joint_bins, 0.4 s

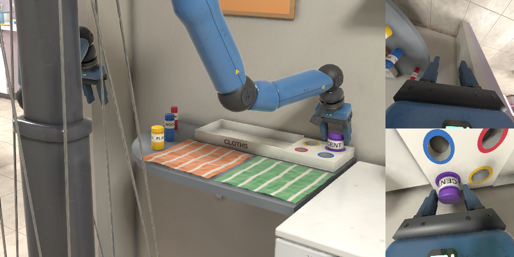R joints 28 21 77 10 -74 -24, 603 -455 71, 44 -4 -90, 10 100 0, 61. L joints 18 -15 133 5 -101 -16, 376 289 135, 31 0 -95, 0 100 0, 48. Torso joints 775. Base. Camera -963 -854 569, 83 48 -29, 50 -86 1

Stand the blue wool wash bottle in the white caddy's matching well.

125 118 167 127 100 134 165 128 128 128 128 128 128 131 128 128 128 128
